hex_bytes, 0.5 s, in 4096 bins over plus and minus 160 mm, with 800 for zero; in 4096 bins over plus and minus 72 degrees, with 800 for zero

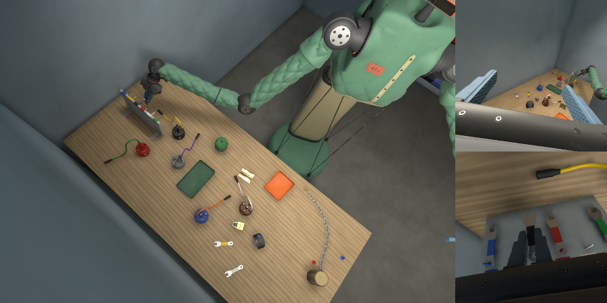R -343 1319 827, -35 83 -43, 77 0 -63, 13. L 783 843 0, -100 7 2, 3 6 100, 110. Camera 2239, 7 93 37, 100 -8 0

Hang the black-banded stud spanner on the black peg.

7597F48BF800800800FFF800800803800800800000
